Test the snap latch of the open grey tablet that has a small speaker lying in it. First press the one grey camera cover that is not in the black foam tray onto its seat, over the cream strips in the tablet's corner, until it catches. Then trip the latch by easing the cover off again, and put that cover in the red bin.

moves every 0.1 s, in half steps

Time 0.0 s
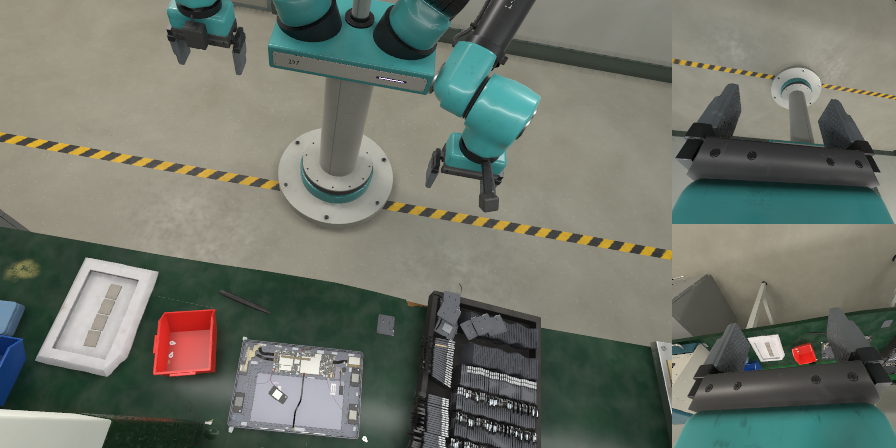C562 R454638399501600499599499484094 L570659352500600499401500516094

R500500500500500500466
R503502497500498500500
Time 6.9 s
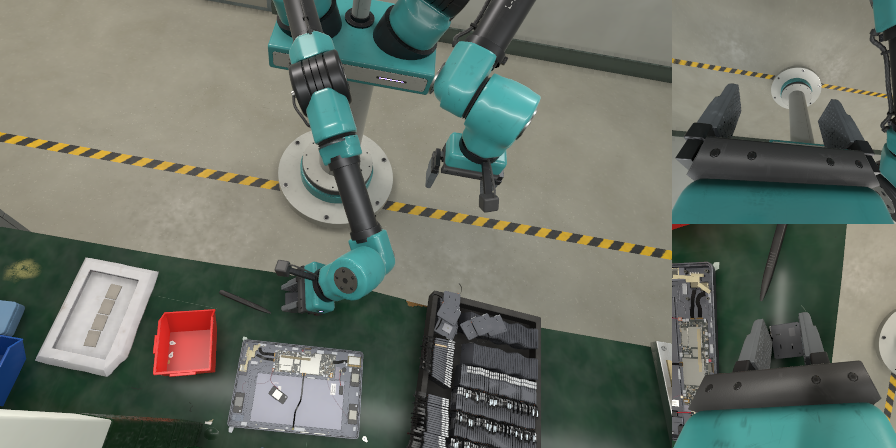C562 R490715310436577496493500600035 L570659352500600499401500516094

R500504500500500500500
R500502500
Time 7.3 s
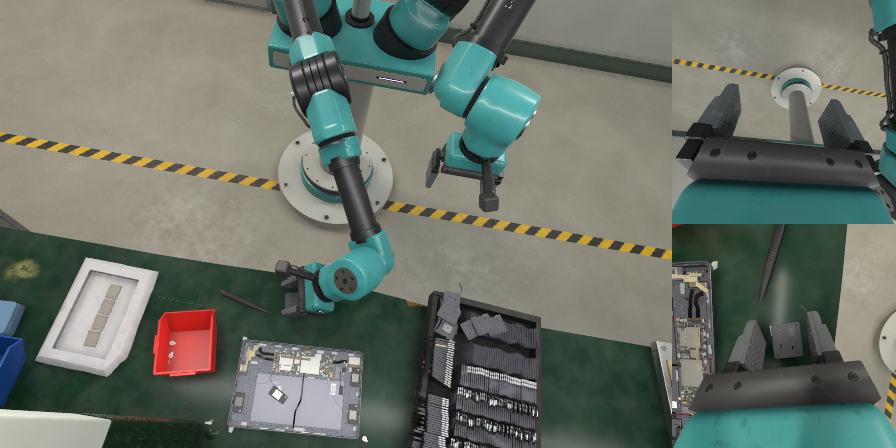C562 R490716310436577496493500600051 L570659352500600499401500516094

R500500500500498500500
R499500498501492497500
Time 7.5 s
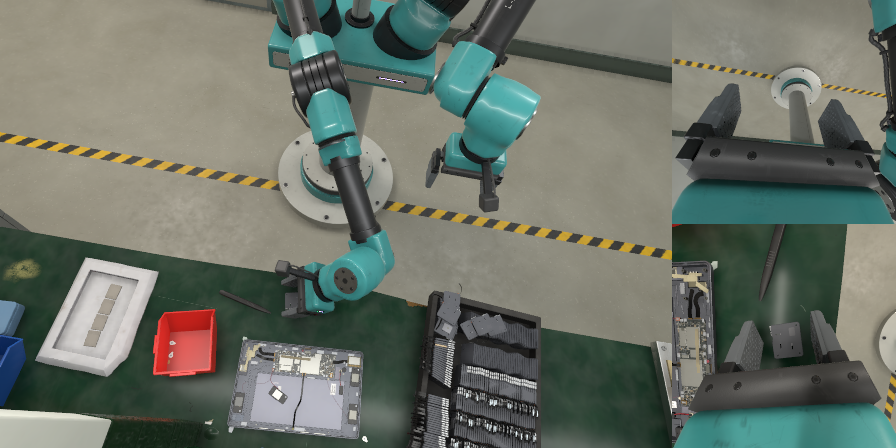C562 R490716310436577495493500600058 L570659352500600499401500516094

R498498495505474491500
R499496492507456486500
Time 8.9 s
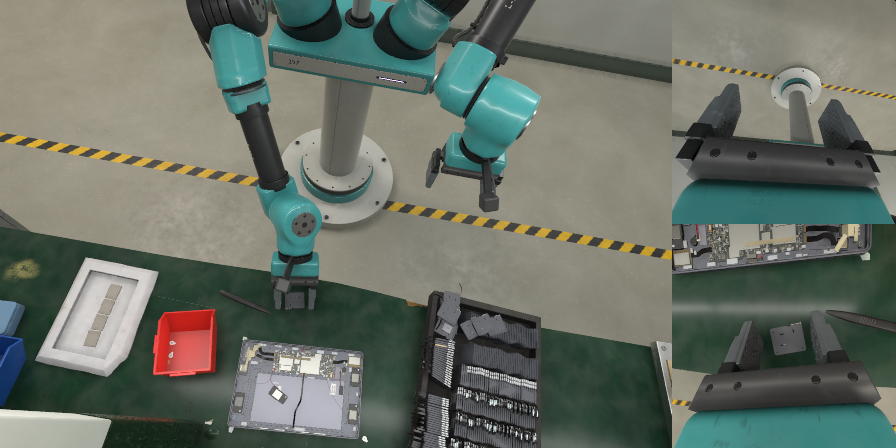C562 R494714306502575434400500497058 L570659352500600499401500516094

R501508497
R499512498
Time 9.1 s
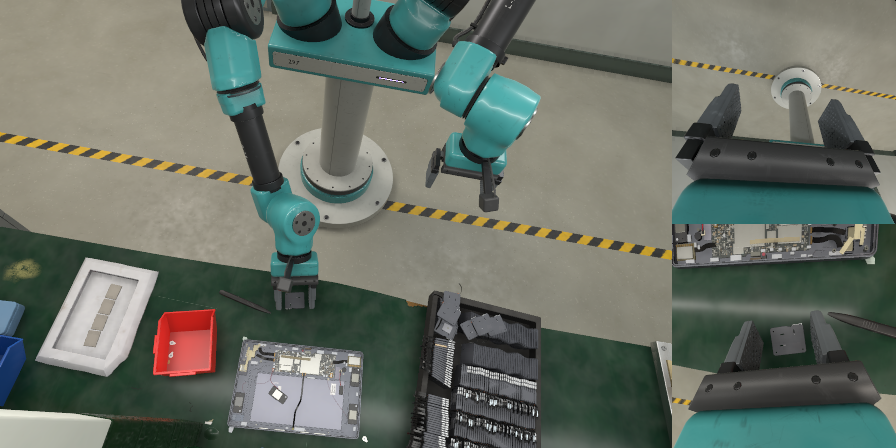C562 R494715306504574433400500494058 L570659352500600499401500516094

R499510498
R499508498
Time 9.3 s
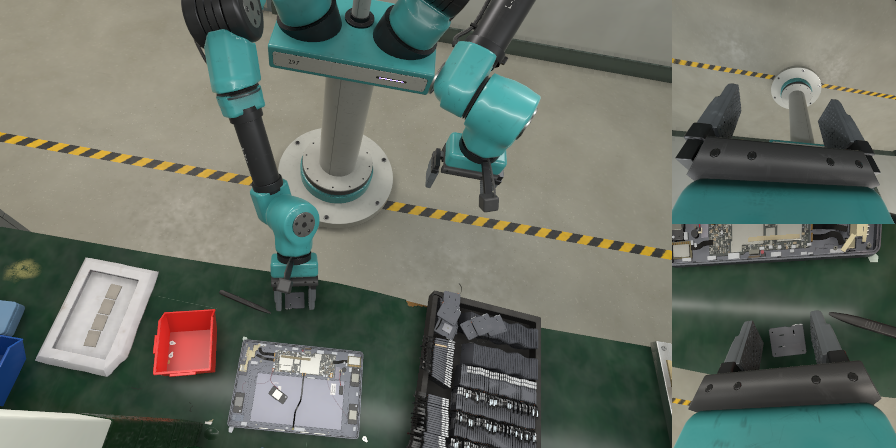C562 R494716306504574433400500494058 L570659352500600499401500516094

hold
hold
R499504498500498500491
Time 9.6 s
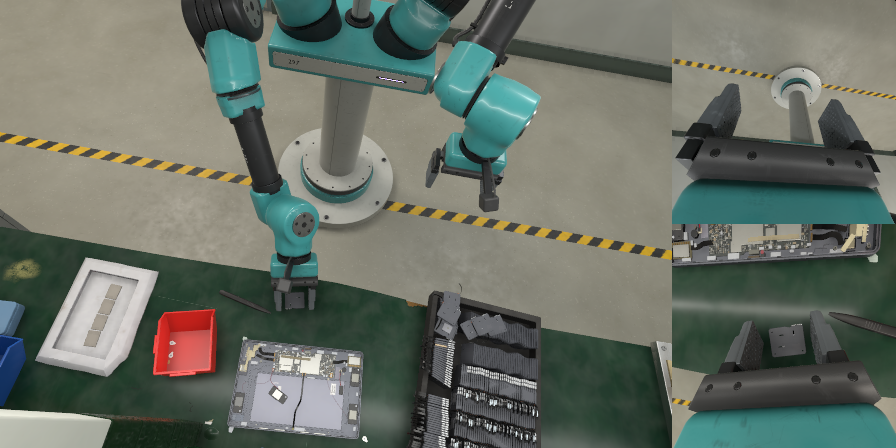C562 R494716306504574433400500494057 L570659352500600499401500516094

R499502498500498500480
R499502498500500500500
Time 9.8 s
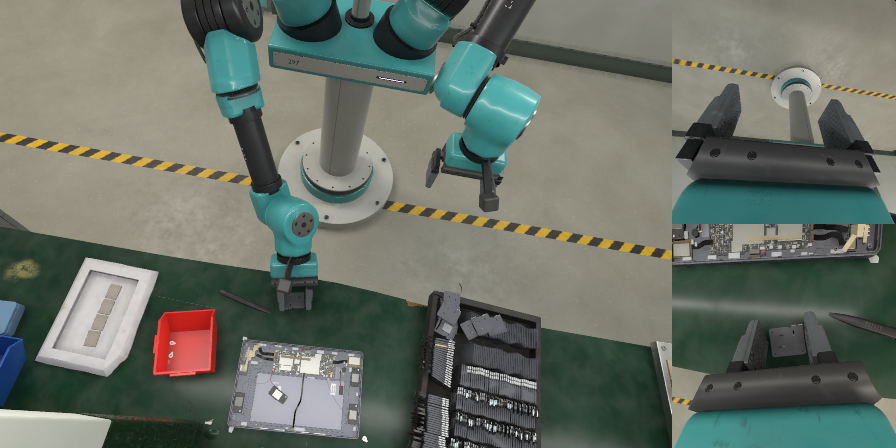C562 R494716306505574433400500493041 L570659352500600499401500516094

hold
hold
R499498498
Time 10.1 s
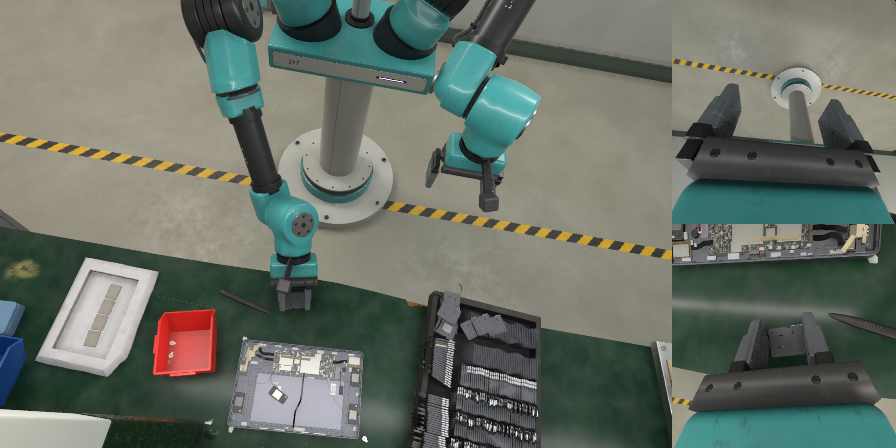C562 R494716306504574433400500493041 L570659352500600499401500516094

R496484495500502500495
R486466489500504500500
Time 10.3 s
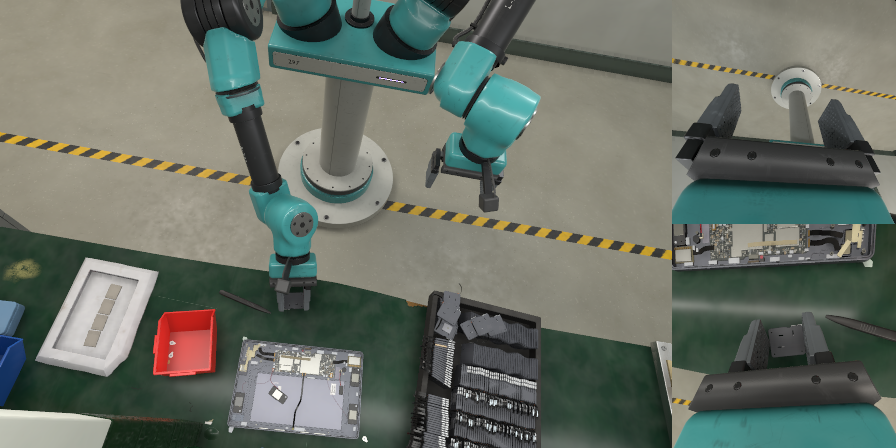C562 R493713305504574433400500494041 L570659352500600499401500516094

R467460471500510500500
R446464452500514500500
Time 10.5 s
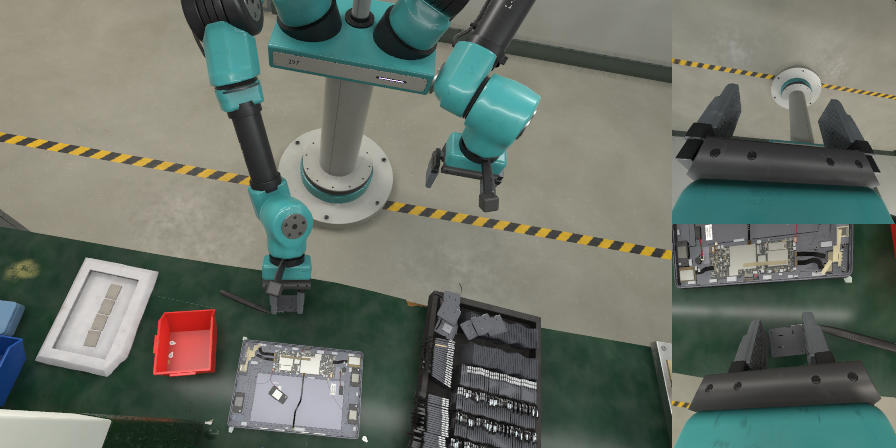C562 R489709302501574433400500498042 L570659352500600499401500516094

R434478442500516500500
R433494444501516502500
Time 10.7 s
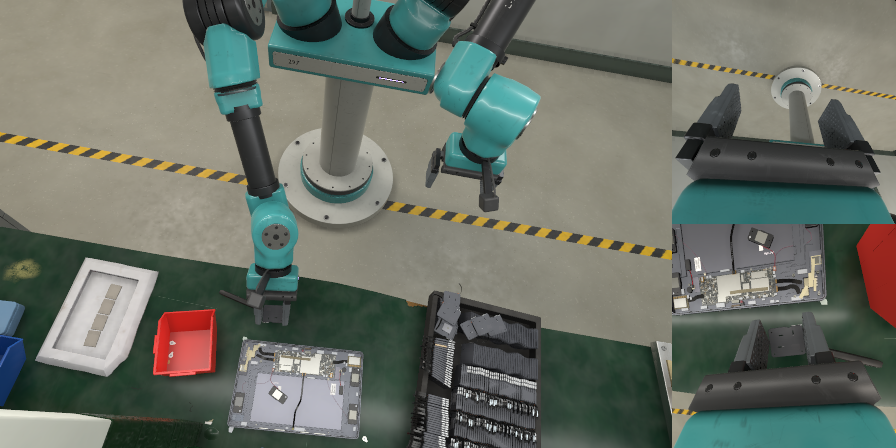C562 R481707295498575433400501504042 L570659352500600499401500516094

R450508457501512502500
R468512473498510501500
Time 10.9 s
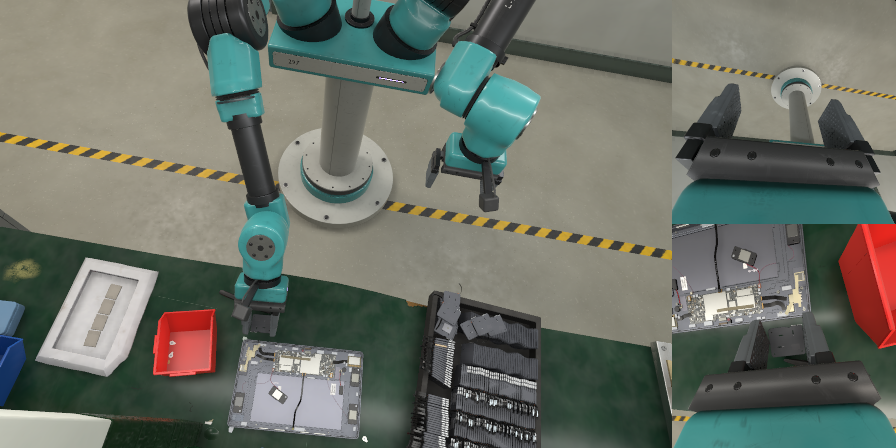C562 R477708291495575434400500508042 L570659352500600499401500516094

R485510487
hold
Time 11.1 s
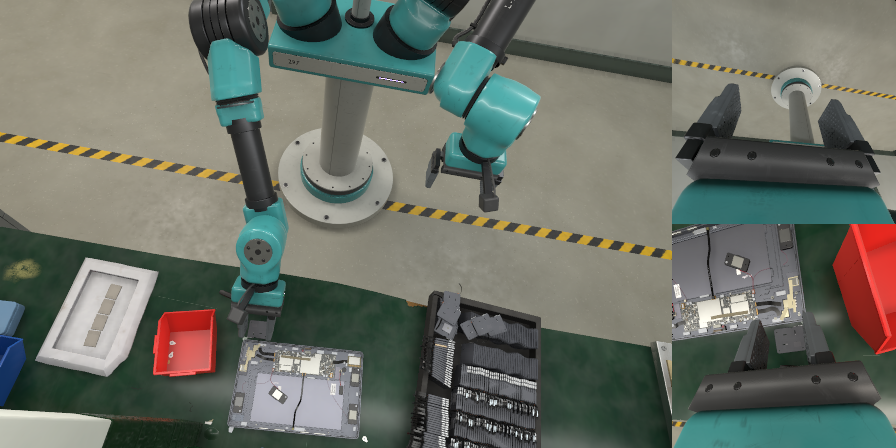C562 R475709290494574433400500510040 L570659352500600499401500516094

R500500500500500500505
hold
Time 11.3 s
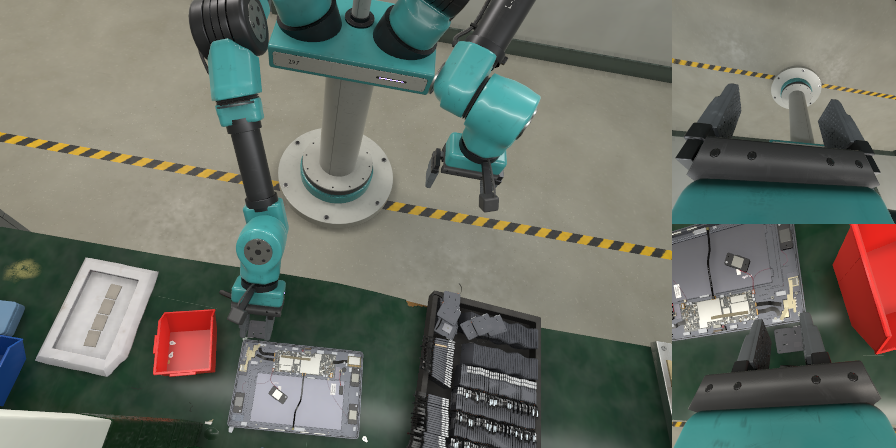C562 R475709290494574433400500510037 L570659352500600499401500516094

hold
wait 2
R500500500500500500516
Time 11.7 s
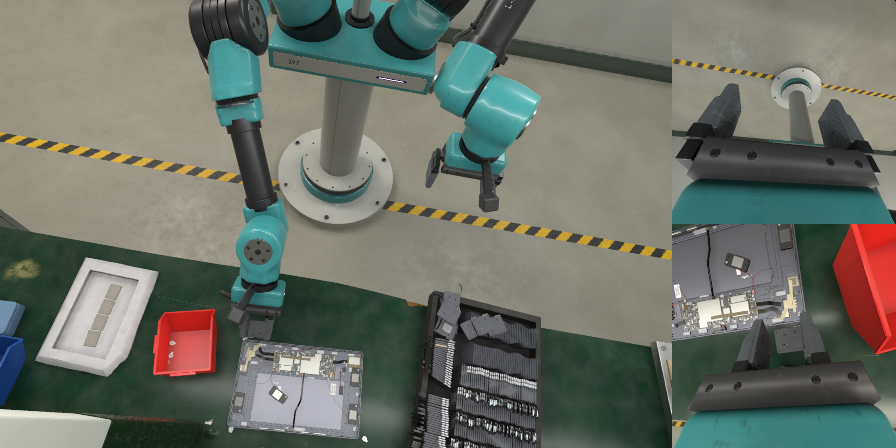C562 R475709290494574433400500510037 L570659352500600499401500516094

hold
hold
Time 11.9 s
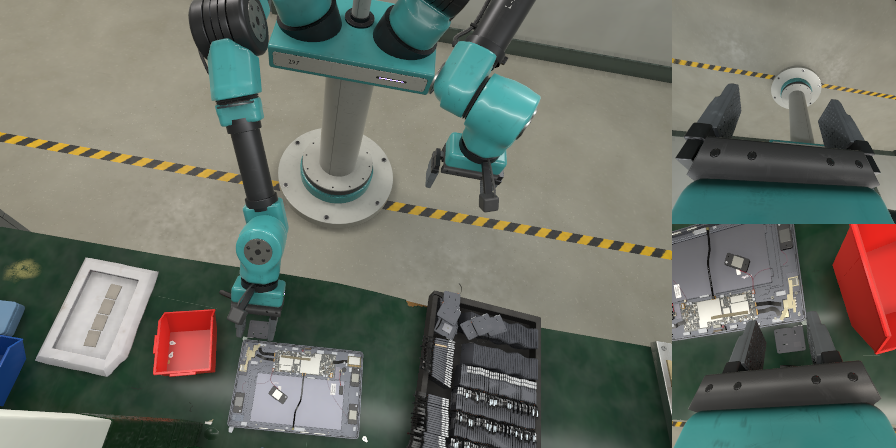C562 R475709290494574433400500510053 L570659352500600499401500516094

hold
R500504500
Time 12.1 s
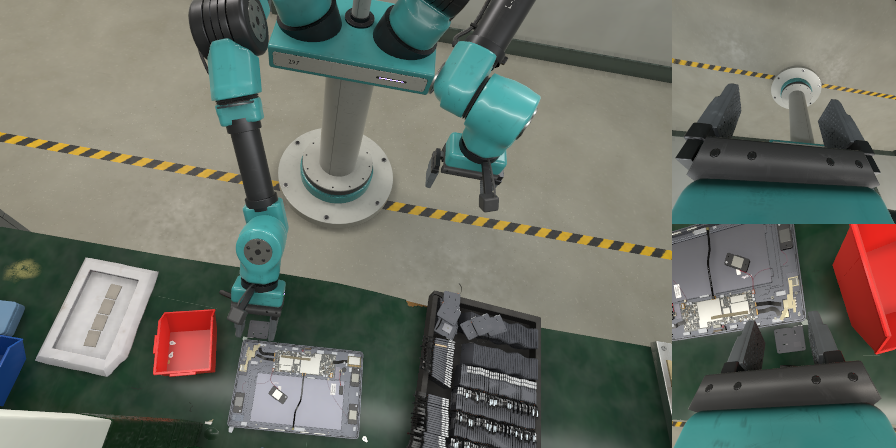C562 R475709290494574433400500510053 L570659352500600499401500516094

R498512501500498500500
R498520501501496502500
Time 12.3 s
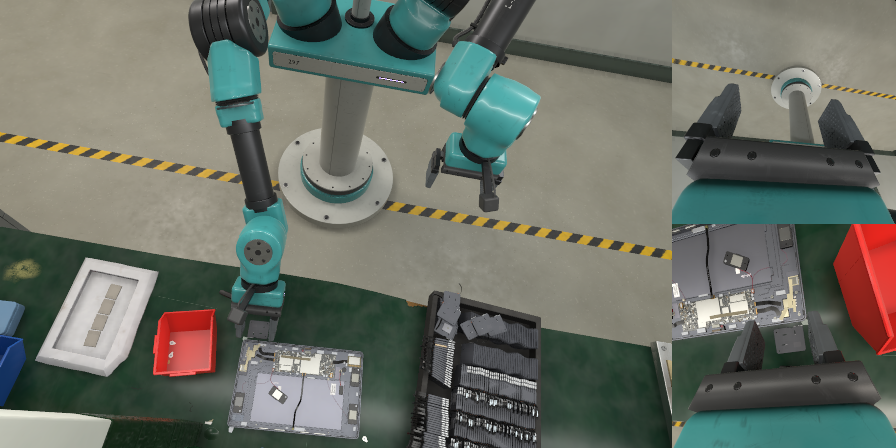C562 R475710290494574433400500509053 L570659352500600499401500516094

R500522500
R500520500
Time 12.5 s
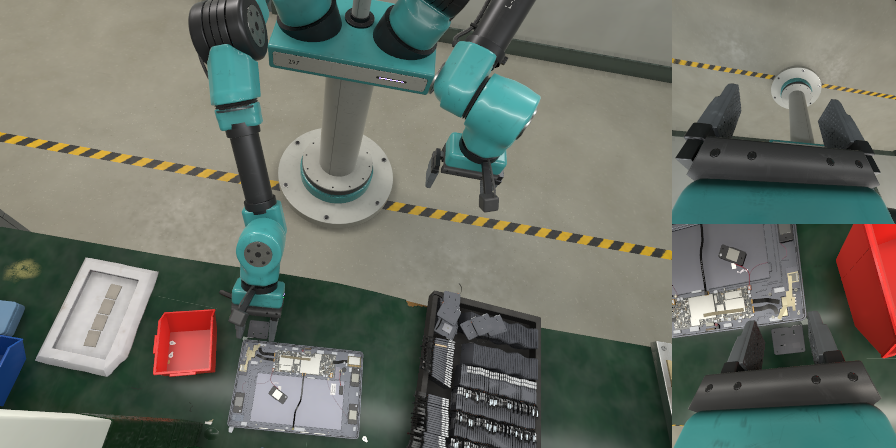C562 R475713290494574433400500508053 L570659352500600499401500516094

R498516501
R500514500
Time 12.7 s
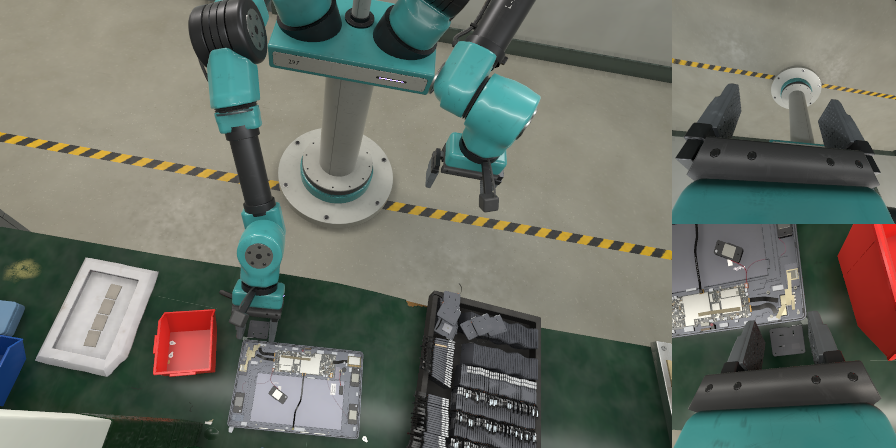C562 R475714290494574433400500508053 L570659352500600499401500516094

R500512500
R500508500
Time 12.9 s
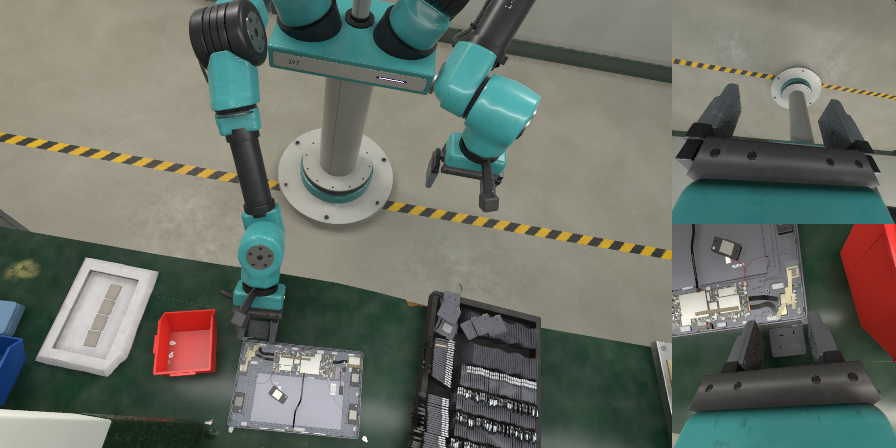C562 R475715290495574433400500508053 L570659352500600499401500516094

hold
hold
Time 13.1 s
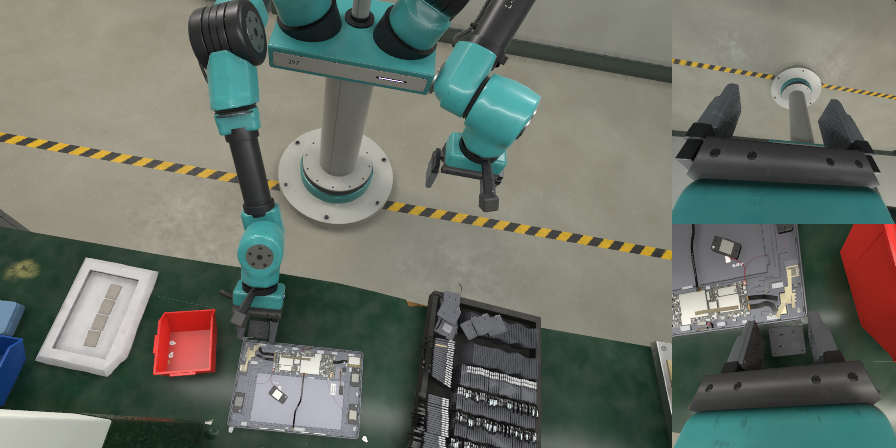C562 R475715290495574433400500508053 L570659352500600499401500516094

R499504498500500500494
R499502498500500500484
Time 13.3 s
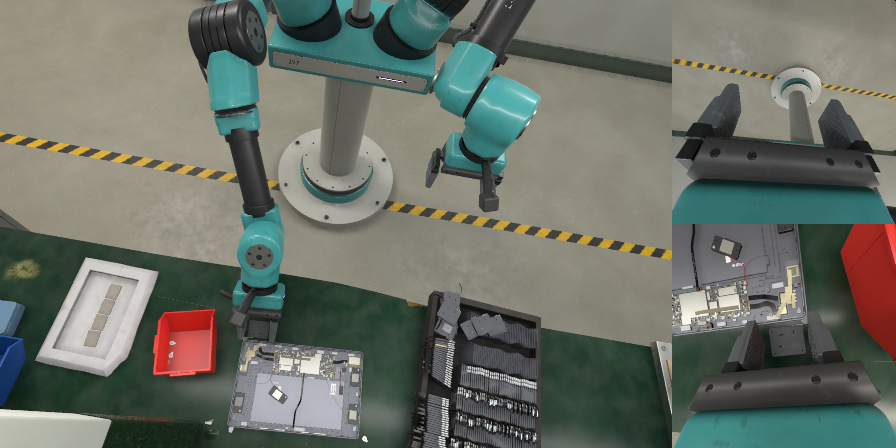C562 R475715290495574433400500507048 L570659352500600499401500516094

hold
hold
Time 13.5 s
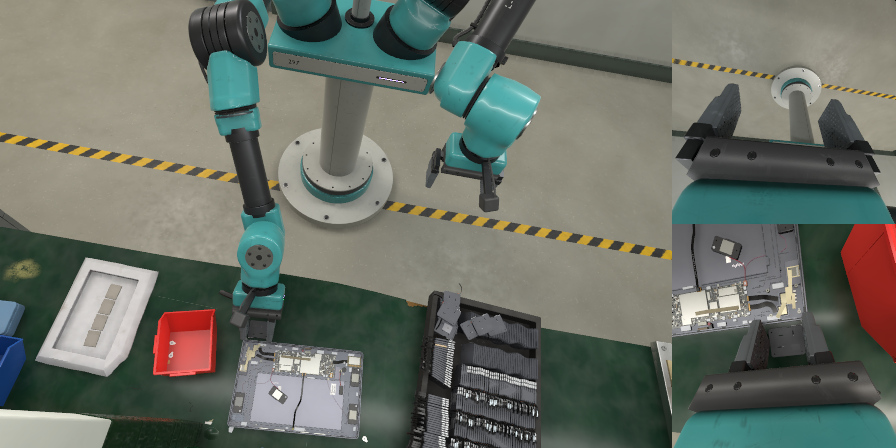C562 R475715290495574433400500507041 L570659352500600499401500516094

hold
R499500498
R498490496500502500494
